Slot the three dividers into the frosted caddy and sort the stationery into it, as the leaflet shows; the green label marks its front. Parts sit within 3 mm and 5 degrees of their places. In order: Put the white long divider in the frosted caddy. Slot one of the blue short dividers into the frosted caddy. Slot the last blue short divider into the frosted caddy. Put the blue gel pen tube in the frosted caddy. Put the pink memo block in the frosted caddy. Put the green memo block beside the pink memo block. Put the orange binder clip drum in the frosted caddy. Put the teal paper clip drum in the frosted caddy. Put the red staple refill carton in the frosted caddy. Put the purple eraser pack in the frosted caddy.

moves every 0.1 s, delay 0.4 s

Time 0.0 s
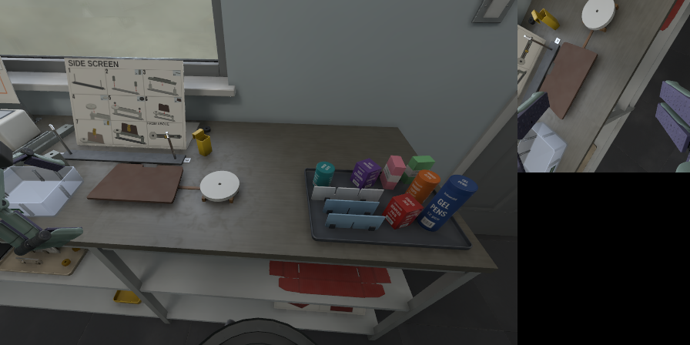C543 R420573311527581552543538418120e415588218 E500543

hold
B501503500
B503509500
B506518500
B509527500
B512533500
B513537500
B513537500
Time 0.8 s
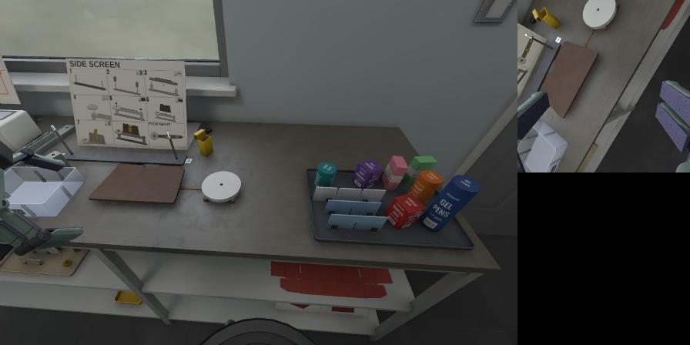C543 R420573311527581552543538418120e415588218 E500543

B512535500
B511530500
B508523500
B505515500
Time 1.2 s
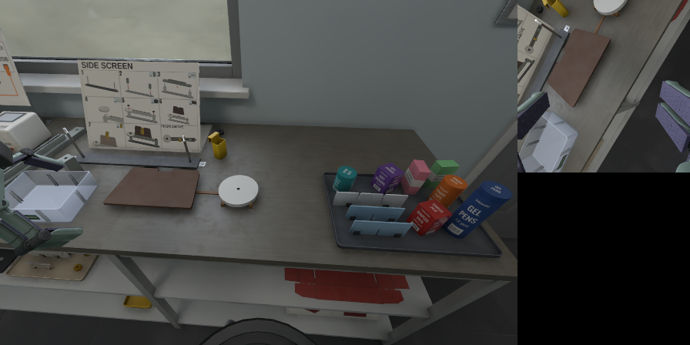C543 R420573311527581552543538418120e417588217 E500543

hold
hold
hold
hold
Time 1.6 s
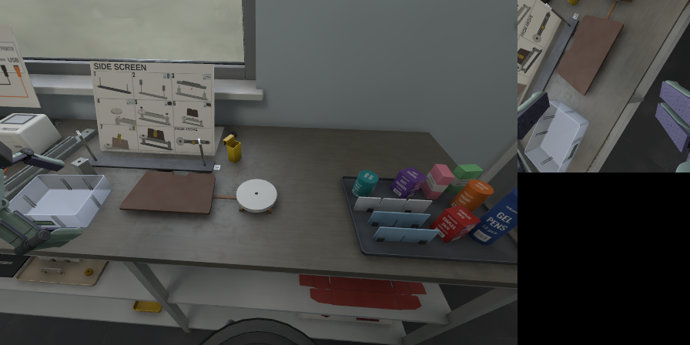C543 R420573311528581552543538418120e415588217 E500543

hold
hold
hold
R500500501
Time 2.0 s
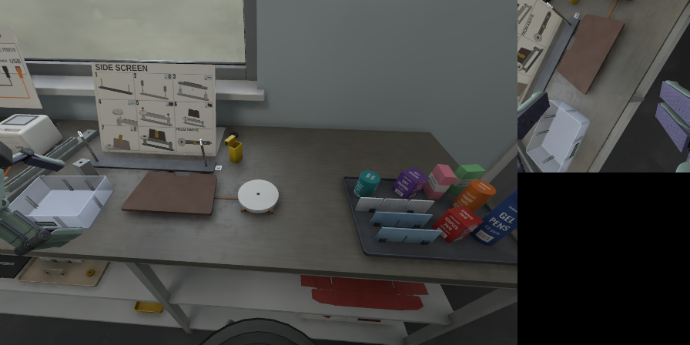C543 R420573311527581552543538418120e415588218 E500543

R501499504501501501500
R504498511503502503500
R507497518504504504500e497497508
R509497525506505506500e496496512
R512495532508507508500e495496515
R518493539510509509500e494495519
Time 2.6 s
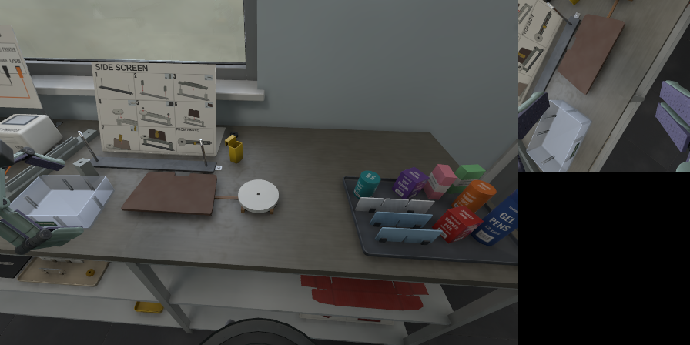C543 R420572312527580553542539418120e415588219 E500543

R523490543512510511500e494495522
R529488548515512513500e495493524
R536485552518514514500e495494528
R544483553519516515500e495493530
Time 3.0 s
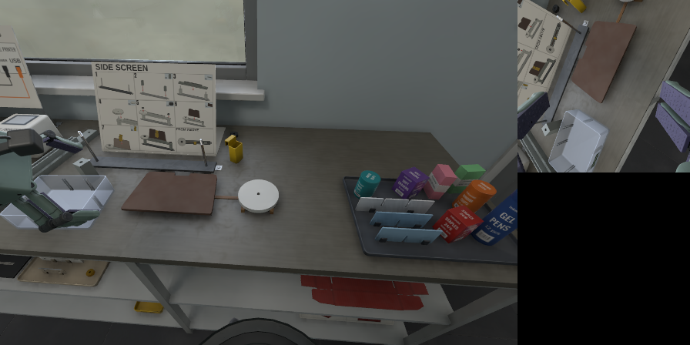C543 R425570324524578558531551419120e413586225 E500543

R553480553522518517500
R565474552525521518500e498491540
R577471548528524519500e500488541
R587469539530525519500e502488541
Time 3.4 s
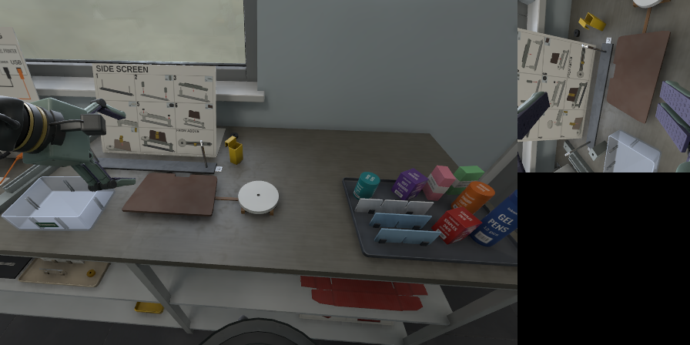C543 R438566345522568570504571429120e410583238 E500543

R601466528533528519500e505489546
R612465514536531518500e508490548
R618465497538532516500e511491549
R622466480540533514500e515489550
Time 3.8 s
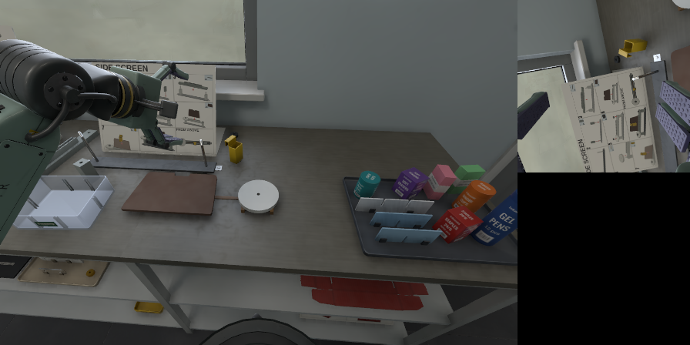C543 R466555366531548582465586463120e410578255 E500543

R613467471541531510500e519489549
R596467473541527507500e521491548
R569472483537520504500e522492541
R549479493533514504500e518493532
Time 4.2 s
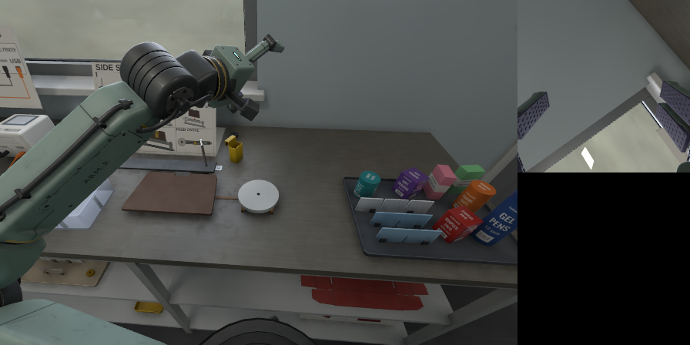C543 R513540370559517579441576527120e414572276 E500543

R541485497532512505500e518494529
R538493496531511506500e518496527
R538500491533510509500
R538507484537510512500
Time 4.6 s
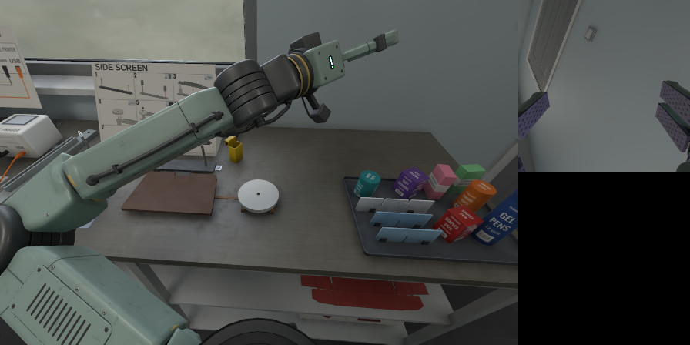C543 R550527361582487555453538579120e423566293 E500543

R535512478541509514500e517494519
R531516472546508517500e515493515
R525519470550507517500e511492510
R521523470553507517500e510491508
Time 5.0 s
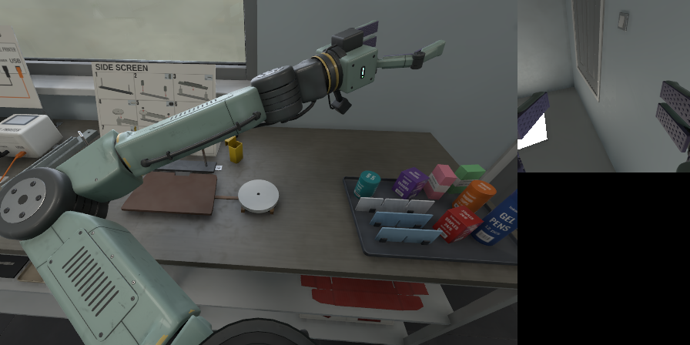C543 R566525359592477533465492593120e431564304 E500543

R517527472554507516500e510492507
R515531476554508516500e509491506
R511533482551508516500e509490505
R508534488548509516500e508491505
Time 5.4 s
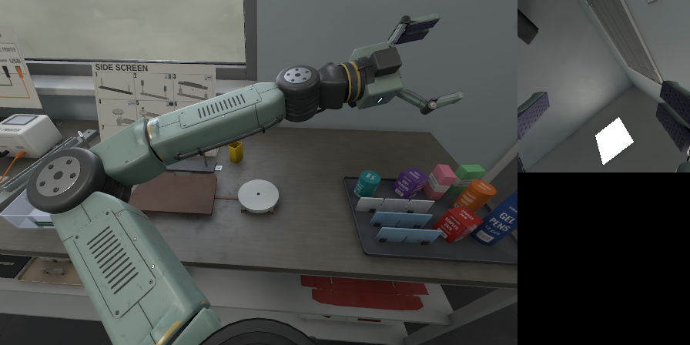C543 R578533347599486508485427567120e437561309 E500543

R505534493546509515500e509492505
R503534499544510515500e508493505
R501532503540509514500e508492504
R499530507538509514500e507491503
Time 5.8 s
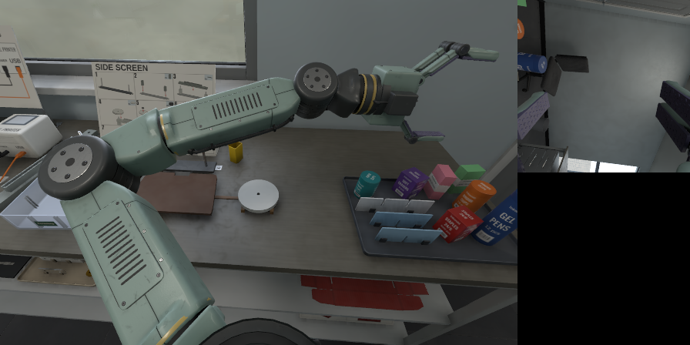C543 R584546338599510494509401496120e440558312 E500543

R497526508534509514500e506493503
R496523511531508513500e507493503
R496520512528507512500e506495503
R495516512524506511500e505495502
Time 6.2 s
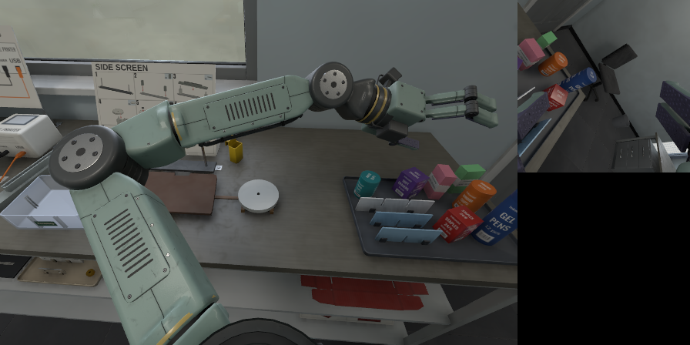C543 R585560338594535494523426436120e443555314 E500543

R495513512522506510500e505495502
R496510512519505509500e503495501
R497508510515504508500e503495501
R497506508511503506500e503497501
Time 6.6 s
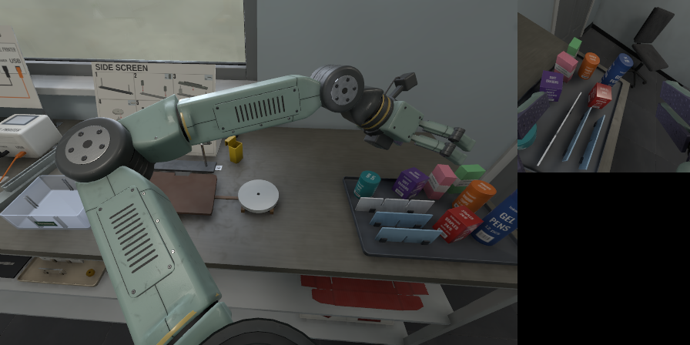C543 R584568342587550502524461411120e445554315 E500543

R497504506508502504500e501498500
R498502504505501502500e501499500
R499501502
R500500501501500501500
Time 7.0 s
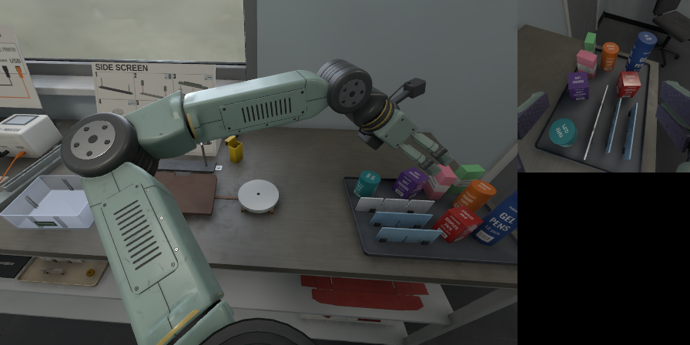C543 R582573346580559511520491402120e447552316 E500543

R500500500
R500500500500500500500
R500500500
E511497
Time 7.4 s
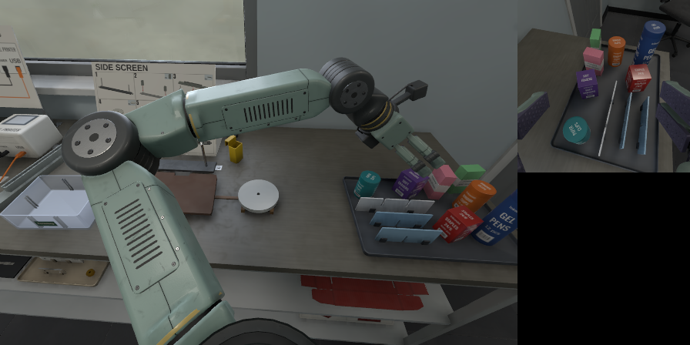C543 R581574348578561514518500402120e448552316 E500543

E536490
E570481
E603472
E627465
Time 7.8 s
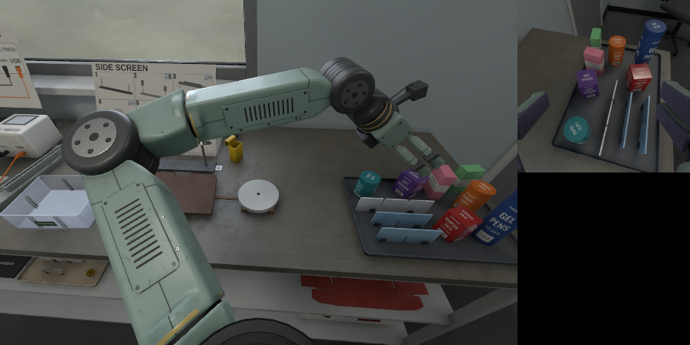C543 R581574348577562514518500402120e448552316 E500543

E638462
E635463
E617468
E584477
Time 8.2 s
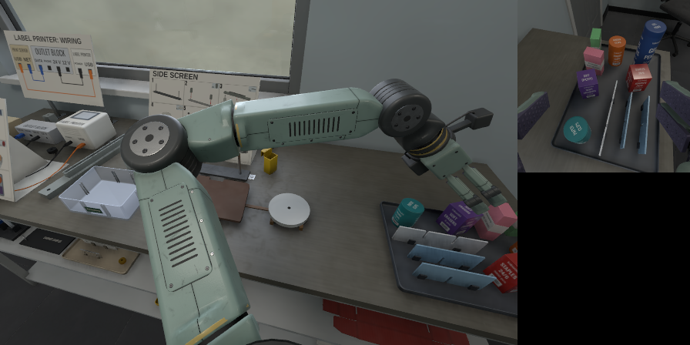C538 R612576319578562491488500401120e475553327 E517538

hold
hold
hold
hold
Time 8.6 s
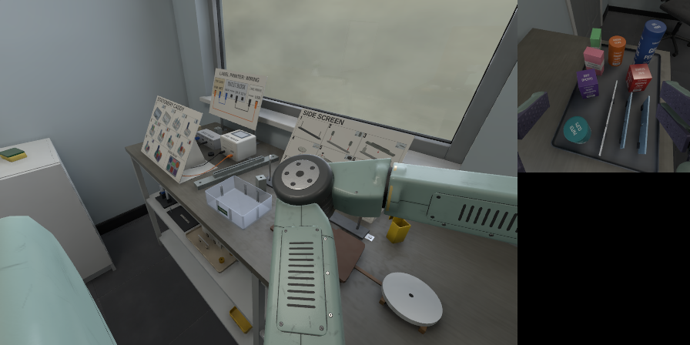C530 R641579253564562455442500418120e525556326 E546531

hold
hold
hold
E495502
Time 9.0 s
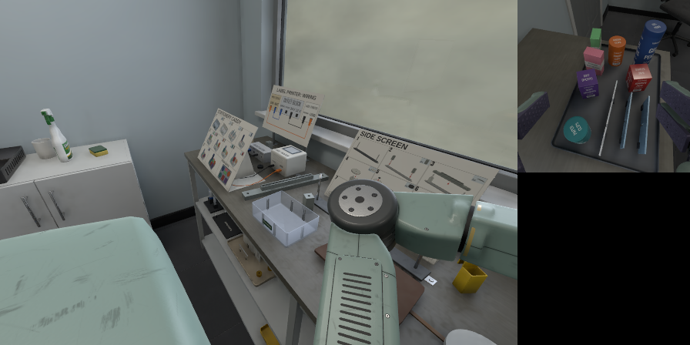C528 R643580229556562445430500429120e540557320 E555528

E476507
E445516
E411526
E382534
E365539
E362540
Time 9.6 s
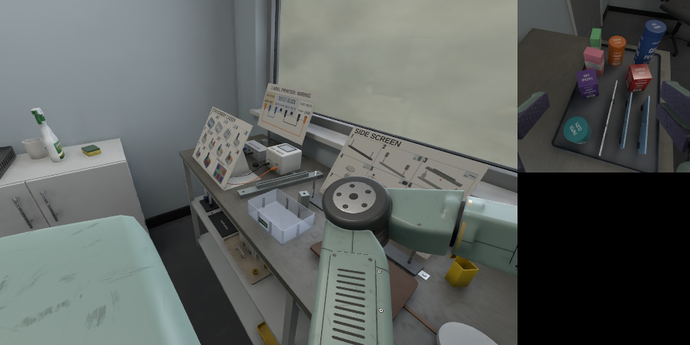C528 R643579236559562447433500426120e536557322 E552529

E375537
E402529
E438518
hold
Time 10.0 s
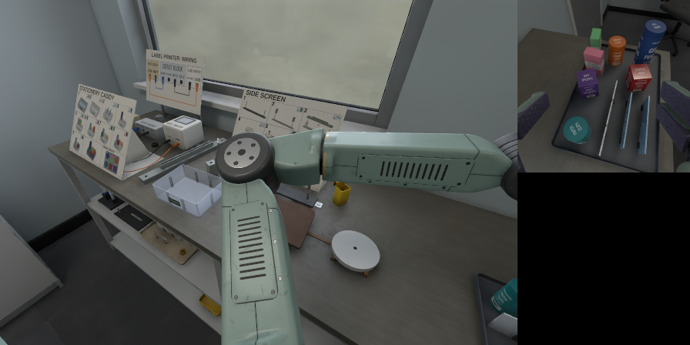C538 R617576312578562486482500402120e481554328 E520538

hold
hold
hold
hold
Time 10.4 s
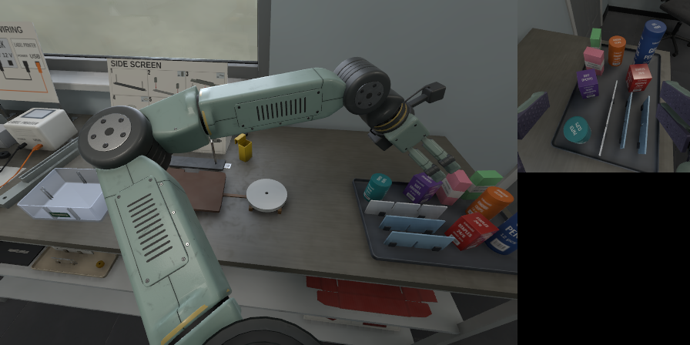C543 R583574347578562513516500401120e449552317 E501544

hold
R502507499500501500460
R504515499500504499460
R507528498500508498460
R508537497500511497460
R510543496500513497460
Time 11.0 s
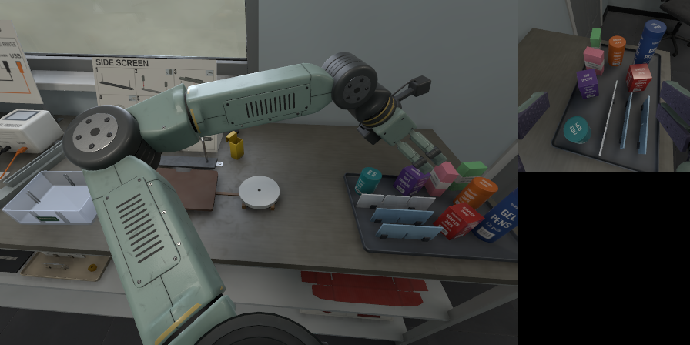C544 R582574348578562514518500402120e448551316 E500544

R510541496500513497460
R508533497500509498460
R504520499500505499460
R502509499500502500460
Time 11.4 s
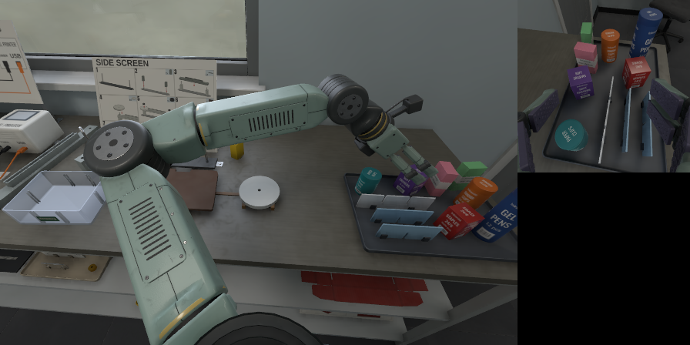C544 R585586347581559504505500400094e449567321 E500544

R500503500500500500460
R500500500500500500466
hold
hold
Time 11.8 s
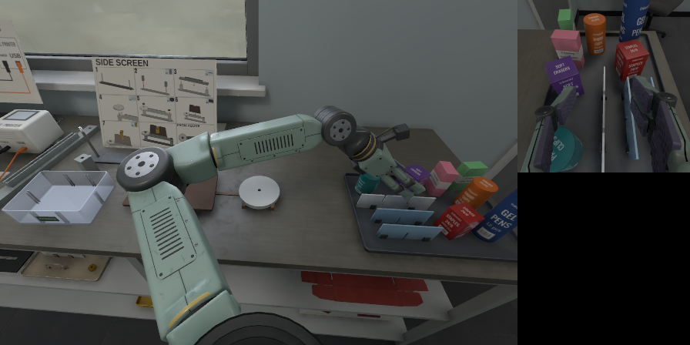C544 R588599346582557494493500400058e452577324 E500544

hold
R503504500
R506510500
R507518500
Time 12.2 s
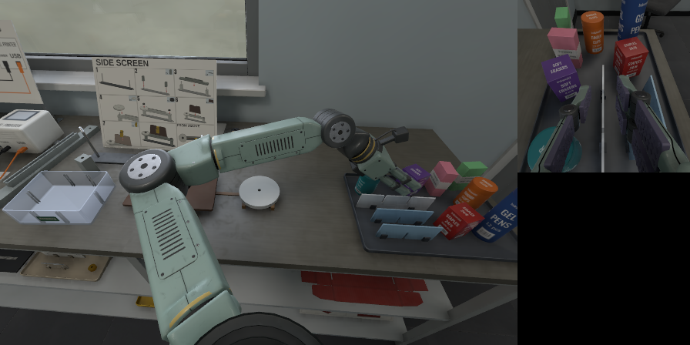C544 R588599346582557494493500400022e452577324 E500544

R506524500
R505525499
R502522499
R500517500
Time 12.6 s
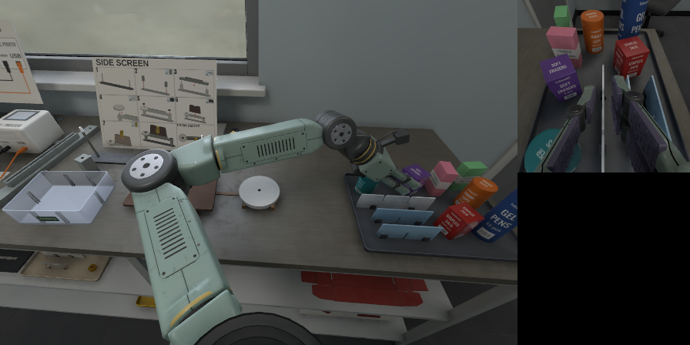C544 R589602346582557494493500400019e453579325 E500544

R499511501
R500505500
R500502500
hold
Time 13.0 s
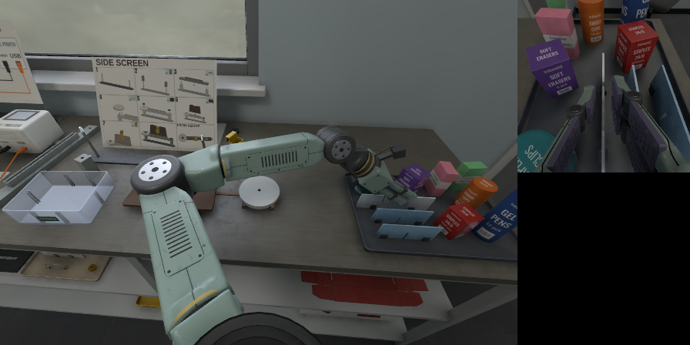C544 R591611346582557494493500400019e454583325 E500544

R500500500500500500481
hold
hold
hold
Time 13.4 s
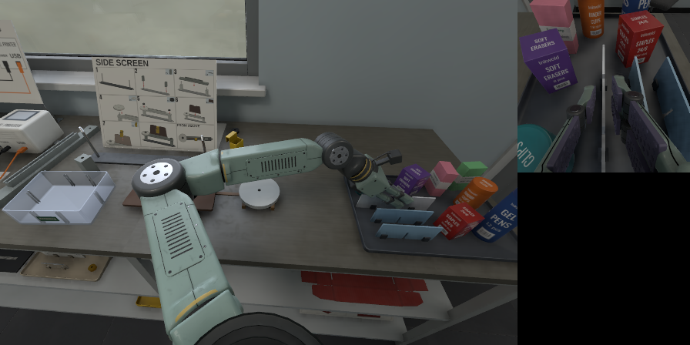C544 R591613346582557494493500400019e454584325 E500544

hold
hold
hold
hold
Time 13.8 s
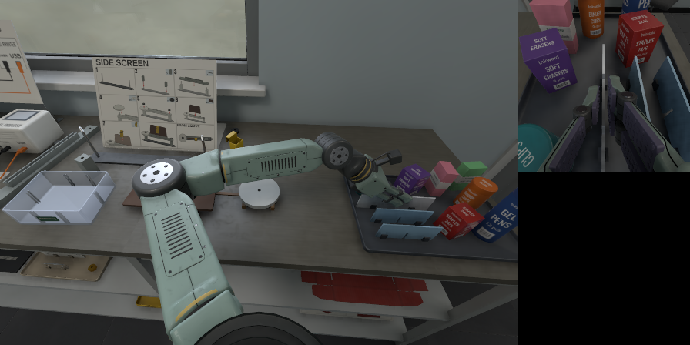C544 R591613346582557494493500400003e454584325 E500544

R500493500
R499484499
R498472496
R495462492
R491456486500498500500
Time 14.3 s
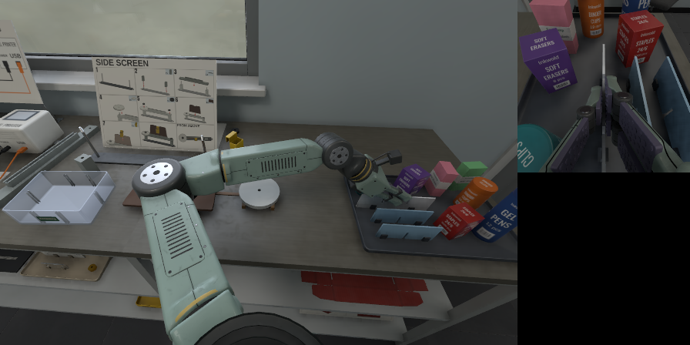C544 R591613346582557494493500400002e454583325 E500544

R486456482500496500500
R476462487500491500500
R465472495500487500500
R458480503499484500500
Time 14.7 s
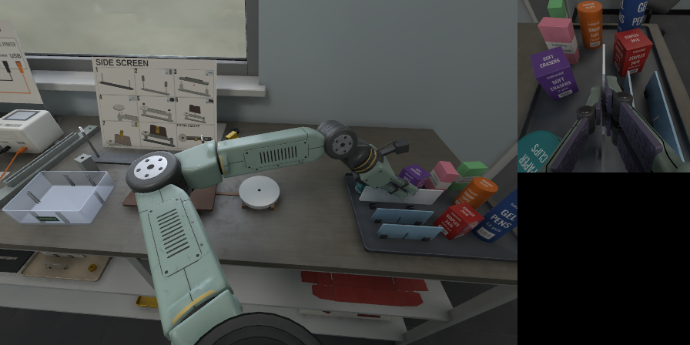C544 R590603344582557494493500400002e453578325 E500544

R456487508499482500500
R456492511500481500500
R456494511500481500500
R455496512500481500500
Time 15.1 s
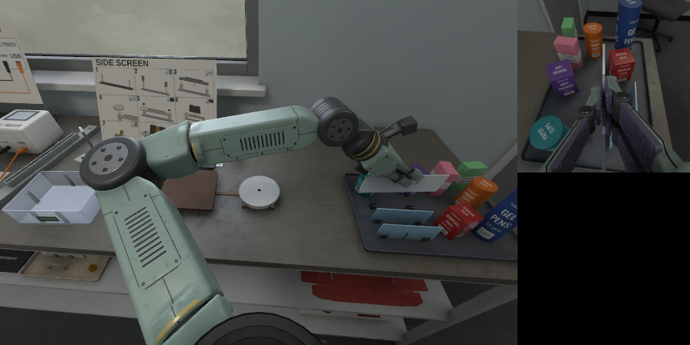C544 R578586339582557507509500400002e439562312 E500544

R455497513500481500500
R455498513500481500500
R455498513500481500500
R455499513500481501500
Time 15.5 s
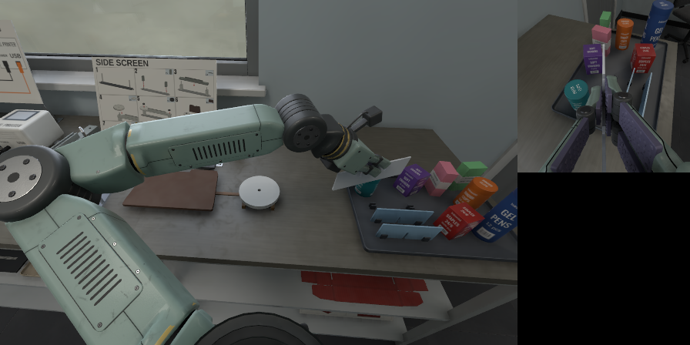C544 R561583343578557527532500405002e428555297 E500544

R454500512500480501500e491490460
R455500511500480500500e489506469
R454500511500480500500e490511473
R455500511500481500500e494502472
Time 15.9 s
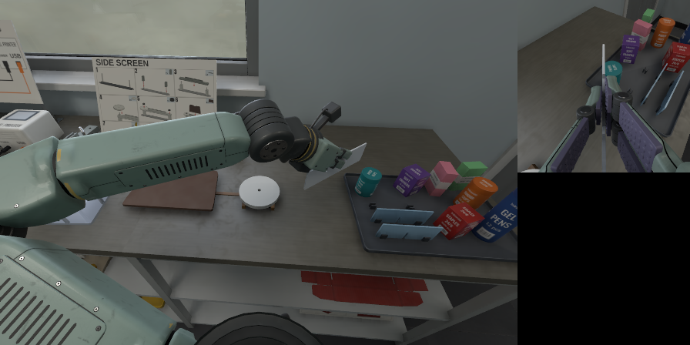C544 R542581348568557547557500418002e420550278 E500544

R454501511500481500500
R454501510499480500500
R454501509499480501500
R453500508500480501500
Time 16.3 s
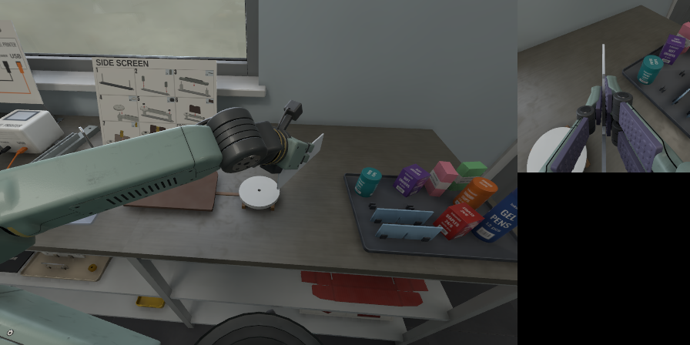C544 R523581353552557564578500437002e416550264 E500544

R454500507500481500500e502495479
R454501506500480500500e503493482
R455501505500481501500e503494485
R453500504500480501500e498505491
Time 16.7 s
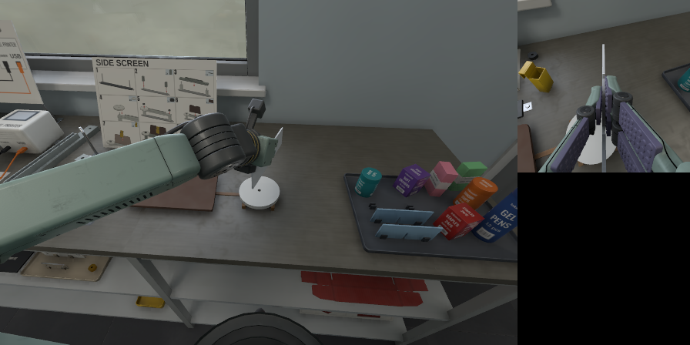C544 R501582357529557577594500465002e415549250 E500544

R453500504500480500500e495513496
R454500503500480500500e497508497
R454501502500480501500e500499495
R455500501500481501500e502494495
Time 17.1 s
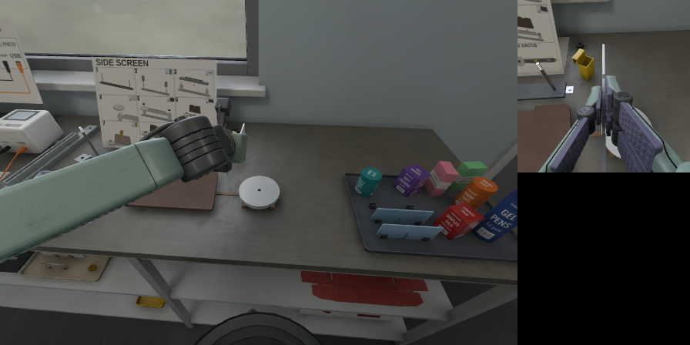C544 R481582360506557582600500492002e415548243 E500544

R455500500500481500500e503492496
R454501499500480500500
R454500499500480500500e498504503
R454501498500480500500e495513507
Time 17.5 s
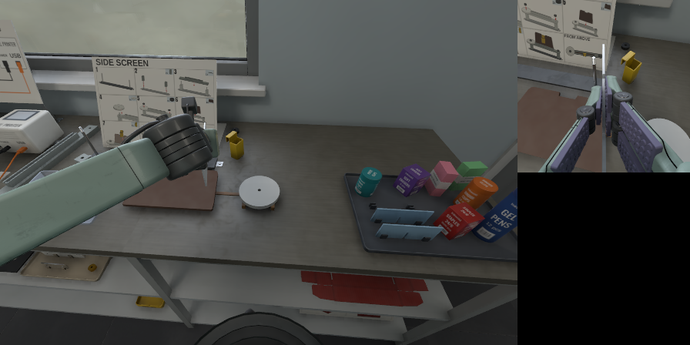C544 R462582361483557580598500521002e415549241 E500544

R455501497500481500500
R455501497500481501500
R455500496499481501500
R454500496500480501500
